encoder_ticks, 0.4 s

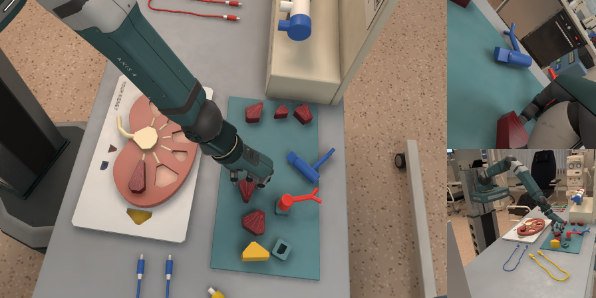R joints -5 64 79 -1 -15, 736 62 881, 4 -15 -99, 96 29 0, 22, tips 15 18 125, 15 67 126, 6 44 63. Torso joints 752. Camera 779 -253 1664, -15 42 -90, 90 44 5
1994,2776,2946,2039,1876,22,15,18,125,15,67,126,6,44,63,752

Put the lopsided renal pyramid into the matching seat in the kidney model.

1985,2685,3054,2021,1885,7,15,27,124,16,58,124,6,44,63,752
